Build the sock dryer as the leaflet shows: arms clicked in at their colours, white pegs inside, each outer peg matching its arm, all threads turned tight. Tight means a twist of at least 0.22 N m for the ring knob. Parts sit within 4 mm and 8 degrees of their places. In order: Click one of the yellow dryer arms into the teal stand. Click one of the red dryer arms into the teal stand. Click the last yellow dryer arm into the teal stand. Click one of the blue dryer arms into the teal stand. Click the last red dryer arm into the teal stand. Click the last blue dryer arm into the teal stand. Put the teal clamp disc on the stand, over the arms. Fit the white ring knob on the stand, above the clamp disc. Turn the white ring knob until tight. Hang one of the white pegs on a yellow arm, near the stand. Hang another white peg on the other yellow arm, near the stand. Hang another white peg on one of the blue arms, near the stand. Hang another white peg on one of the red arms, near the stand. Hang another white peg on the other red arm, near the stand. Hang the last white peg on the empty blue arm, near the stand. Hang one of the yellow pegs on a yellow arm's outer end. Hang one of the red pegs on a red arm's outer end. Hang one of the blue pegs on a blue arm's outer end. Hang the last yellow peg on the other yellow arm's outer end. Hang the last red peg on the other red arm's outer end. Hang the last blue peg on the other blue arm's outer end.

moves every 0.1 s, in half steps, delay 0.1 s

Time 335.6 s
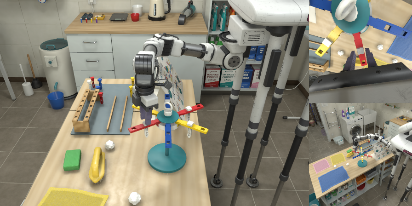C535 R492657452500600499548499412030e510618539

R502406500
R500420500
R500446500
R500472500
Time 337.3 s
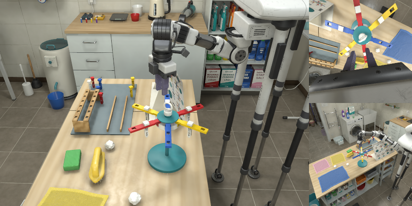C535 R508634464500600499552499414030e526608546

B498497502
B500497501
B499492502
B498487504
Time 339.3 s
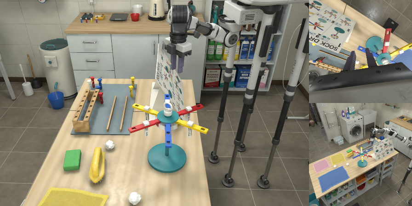C535 R525635507500600499562500422030e533608590

B494459512
B495460511
B495462511
B495465510
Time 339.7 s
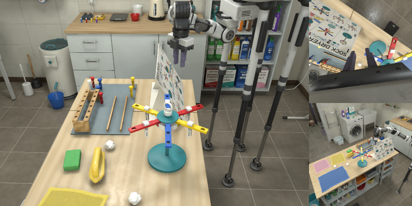C535 R528635520500600499565500424030e534608603

B495468510
B496472509
B497475507
B497478506
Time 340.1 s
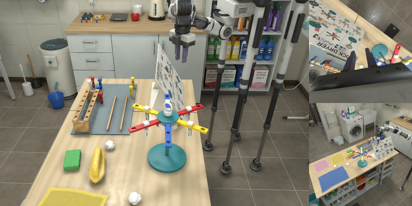C535 R531635530500600499567499426030e534608614

B497481505
B498486504
B498490503
B499494502
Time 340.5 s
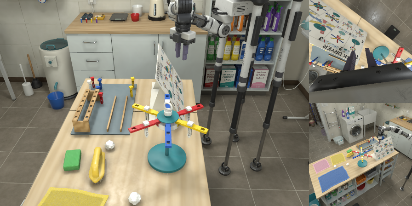C535 R532634535500600499568499427030e533608620

hold
B502495502
B505488504
B509480506
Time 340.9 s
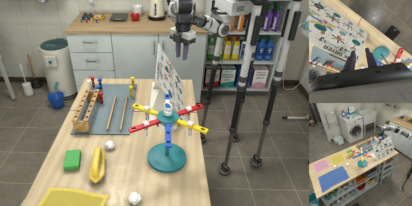C535 R532635536500600500568500427030e533608621

B511473508
B513468510
B515464512
B517462512
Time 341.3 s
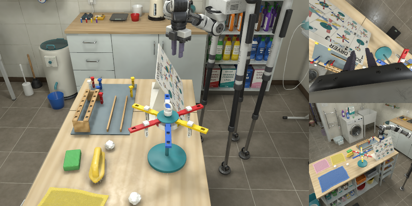C535 R527635543500600499570500429030e527608627

B517461512
B516463512
B515465512
B513469510
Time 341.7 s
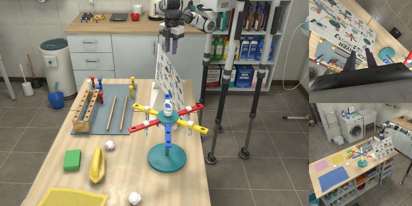C535 R520635552500600499573499432030e518608636

B511474508
B508481506
B505488504
B503494502
